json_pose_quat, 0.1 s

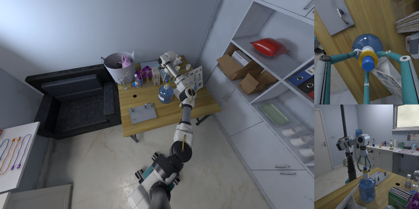R 567 -681 313, 0 0 -100, 18 -98 0, 68, tips 0 -40 200, 35 20 200, -35 20 199. Base. Head -43 57. Camera 55 -60 1125, 39 -36 -85, -68 -73 0
{"arm": {"position": [0.567, -0.681, 0.313], "rotation": [0.002, -0.996, -0.089, -0.001], "gripper": 0.068, "thumb": [0.000, -0.040, 0.200], "index": [0.035, 0.020, 0.200], "middle": [-0.035, 0.020, 0.199]}, "base": [0.000, 0.000, 0.000], "head": [-0.750, 1.001]}

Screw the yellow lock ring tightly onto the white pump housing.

{"arm": {"position": [0.566, -0.681, 0.312], "rotation": [0.003, -0.946, -0.324, 0.000], "gripper": 0.064, "thumb": [0.000, -0.037, 0.200], "index": [0.032, 0.019, 0.200], "middle": [-0.033, 0.019, 0.200]}}
